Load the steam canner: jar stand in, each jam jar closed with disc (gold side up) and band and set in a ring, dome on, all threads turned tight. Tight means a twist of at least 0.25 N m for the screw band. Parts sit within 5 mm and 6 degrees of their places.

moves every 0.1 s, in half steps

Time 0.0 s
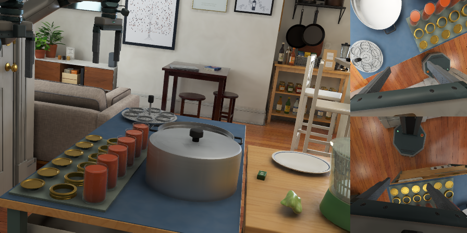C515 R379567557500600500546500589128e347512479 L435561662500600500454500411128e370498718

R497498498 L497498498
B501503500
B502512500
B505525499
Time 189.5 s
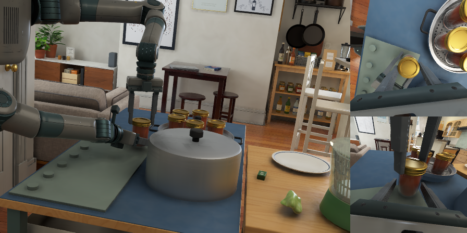C515 R480627622548534581586500449085e382581518 L478610619500600500596500529073e472507697

L517378510500456500500e482452531
L536372522500444500500e479452534
R492498493 L569382541500436500500e475458541
R486498483 L598398555501430498500
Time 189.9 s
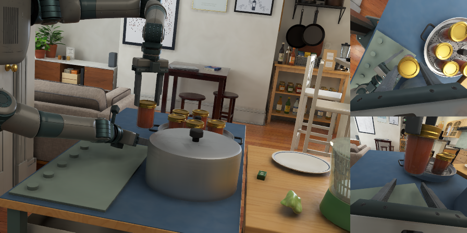C515 R480627622548534581586500449085e381581518 L481592621499600500586501551073e469500702

R477498464 L624422569501426498500
R469496446 L636440576501424498500
R459496429 L643456580501424498500e491498516
R454496422 L647466582501424498500e499500502
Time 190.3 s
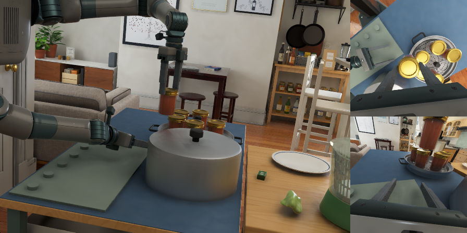C515 R476627615548535581586500449085e378581511 L504580633499600500554501584073e466498708

R453496421 L647474585501424498500e507500488
R454496426 L649480586501424498500e516500472
R462498442 L649488586502424497500e521500459
R472498457 L649496586502424497500e527504444
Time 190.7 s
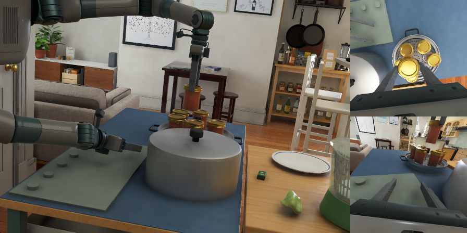C515 R469627603548535581586500449085e370581501 L527577647498600499515501599073e467498706

L644506583502426497500e537514427
R491496488 L635514578502430497500e539522414
L607518562502444497500e538528416
L577518543502458497500e530526425
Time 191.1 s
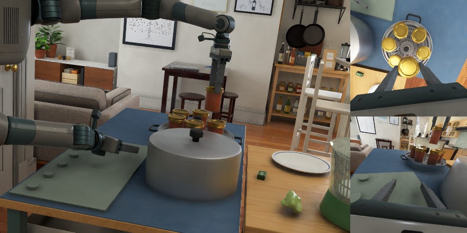C515 R468627600548535581586500449085e367581498 L550579659498600499477501597073e472501695

L542510523502476497500
hold
hold
hold
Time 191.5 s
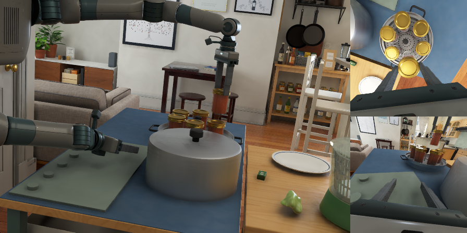C515 R468627600548534581586500449085e367581498 L555581662500600500466500594073e474502690

L496496500
hold
hold
hold
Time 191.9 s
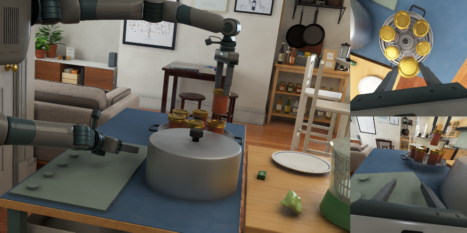C515 R468627600548534581586500449085e367581498 L555581662500600500466500594073e474503690

L492494498
hold
hold
hold
hold
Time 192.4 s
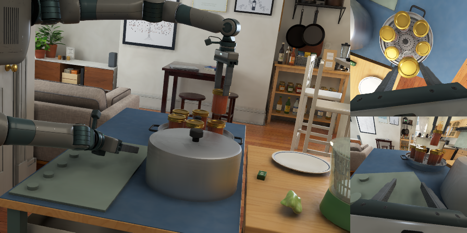C515 R468627600548534581586500449085e367581498 L555581662500600500467500594073e474503690

L496508500
L496524500
L496556500
L496580500
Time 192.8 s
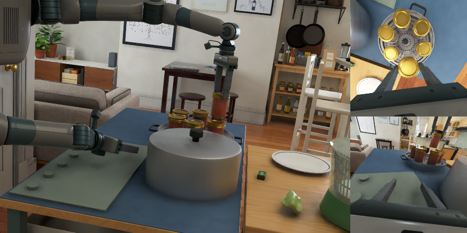C515 R467627600548534581586500449085e367581498 L555587662500600500466500594073e474505690

L496598500
L496604500e511558472
L496592500e510550469
L495574502
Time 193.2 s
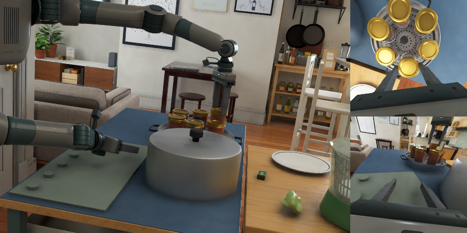C515 R468627600548535581586500449085e367581498 L555604662500600500467500594073e476513688

L493548501
L494528499
hold
L496502500500500500513
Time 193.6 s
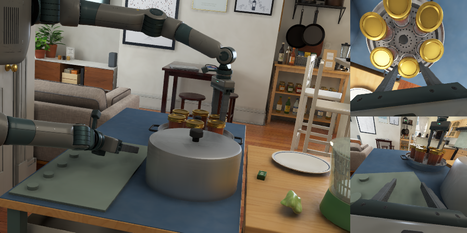C515 R468627600548534581586500449085e367581498 L555609662500600500467500594073e476517686

L496498500
hold
hold
hold
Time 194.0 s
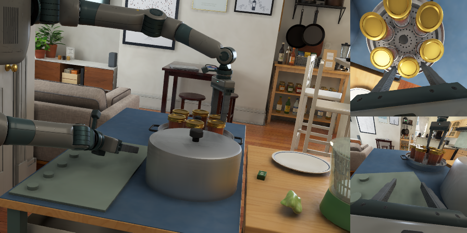C515 R467627600548534581586500449085e367581499 L555610662500600500467500594086e476517686

hold
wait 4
L495494502
hold
hold
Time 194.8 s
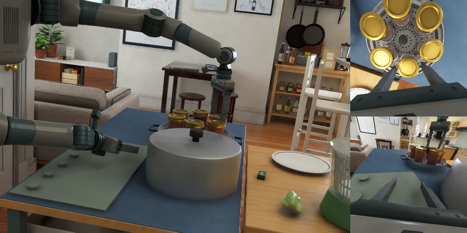C515 R468627600548534581586500449085e367581499 L555609663500600500467500594086e476517686

hold
hold
L496478495
L493456492500496500500
L488422473500484500500
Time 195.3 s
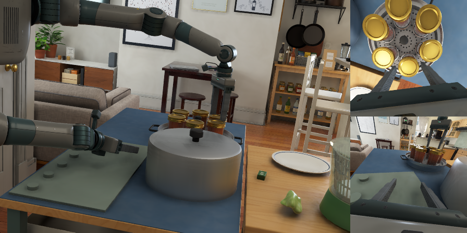C515 R468627600548534581586500449085e367581499 L555606662500600500466500594086e476516687

L481396453499468502500e501446494
L470388419498442503500e504438481
L461396389497418505489e505438466
L454416362496400507500e509448452
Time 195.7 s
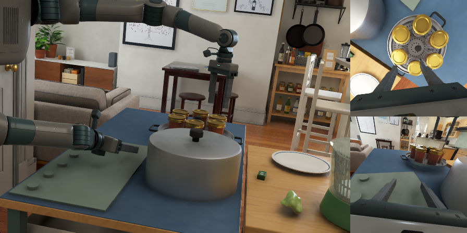C515 R467627600548534581586500449085e367581498 L551590649499600498437501578075e476506687

L449438345496390507500e509458443
L447458337494386506500e509466439
L447472333493384505500e510472432
L448480331492384502500e511476428
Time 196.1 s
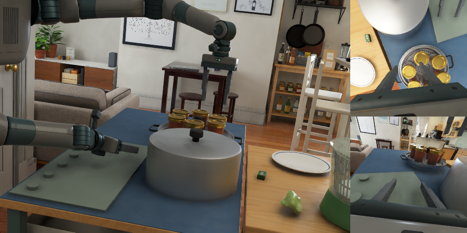C515 R468627600548534581586500449085e367581499 L544583623499600494404500527075e477499679

L449488329490384501500e510478421
L447494328490384501500e509478411
L448498331491384500500e506476400
L450500332492384498500e502474386
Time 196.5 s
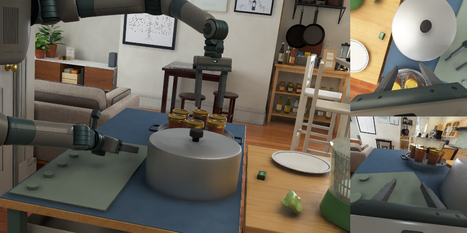C515 R468627600548534581586500449085e367581499 L536583596504599490407500464075e478494667

L451502337493386496500e497476379
L452502340491388495500e492476367
L453500343492392493500e489496368
L459500365494406494500e491518381
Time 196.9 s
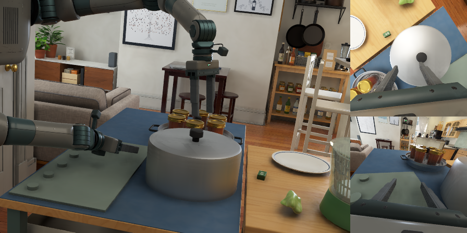C515 R467627600548534581586500449085e367581499 L530583570513599492444500417075e477490647

L465500391496424495500e491530401
L478500433497450496500
hold
hold
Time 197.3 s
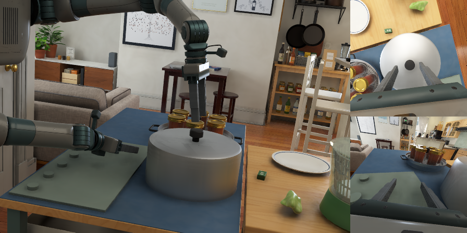C515 R467627599548534581586500449085e367581499 L527584559516599495469500405075e476492635

hold
L496498500
hold
L497506498
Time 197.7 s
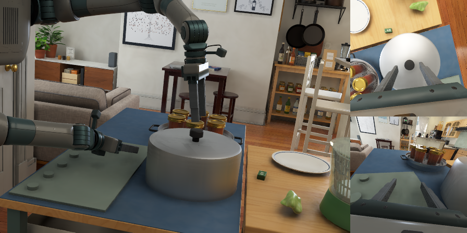C515 R467627600548534581586500449085e367581498 L527584559516598495469500405075e476492635

L495518497
L495540497
L494564494
L496576495
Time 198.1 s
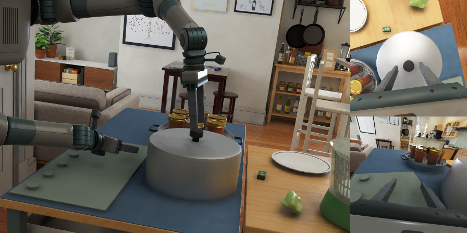C515 R467627600548534581586500449085e367581498 L526591558516599495469500405075e476496634

L495568497
L497548498
hold
hold
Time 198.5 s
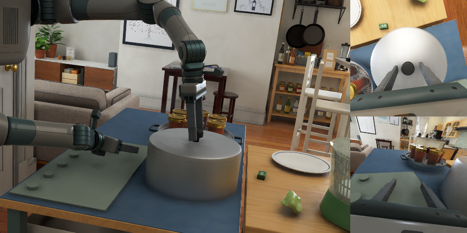C515 R468627600548534581586500449085e367581498 L526599558516599495469500405075e477502633

hold
hold
L496498500500500500460
L497498501500500500460
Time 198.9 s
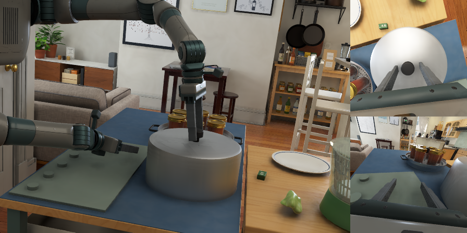C515 R467627599548534581586500449085e367581498 L526599558516599495469500405058e477502632

L497498501500500500460
L496498500498500499460
L496498500498500499490
L496498500498500499490
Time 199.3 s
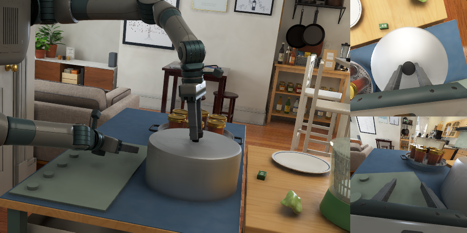C515 R468627600548534581586500449085e367581498 L526599558517598495469500405043e477502633

L496498500500500500490
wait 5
L496494500e498502492
L496488500e498498492
L496474500e497490494
L497454501e496480500
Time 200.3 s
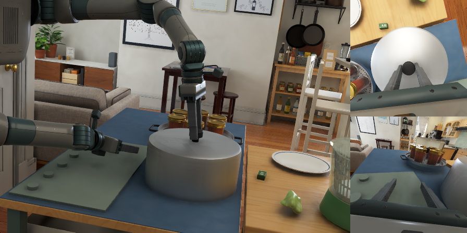C515 R468627599548534581586500449085e367581499 L526599558516599495469500405043e477501632

L499418506498500499500e497462510
L498388515e495442520
L498364536
L500356562
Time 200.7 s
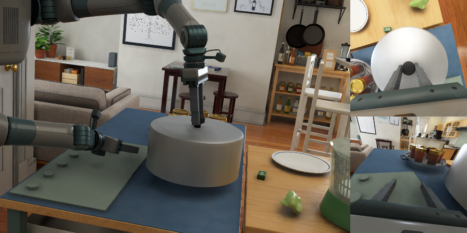C515 R468627599548534581586500449085e367581498 L526585560516599495469500405043e476492637

L504368596
L507386623e496442614
L510412646e494458630
L510432659e495488644
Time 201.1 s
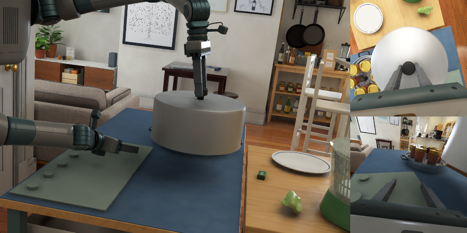C515 R468627600548534581586500449085e367581499 L528566577517598494469500405043e475482655

L509452668e492508649
L509464672e486516648
L511476673e477516643
L510484675e471520637
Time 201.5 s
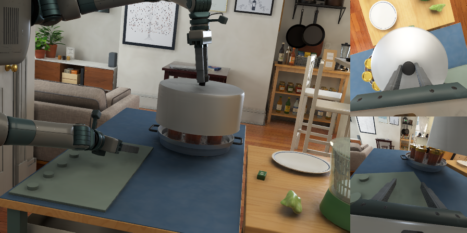C515 R468627600548535581586500449085e367581498 L530560604517598494469500405043e473482680

L510494675e467528633
L510500675
L511506673e462556621
L510508666
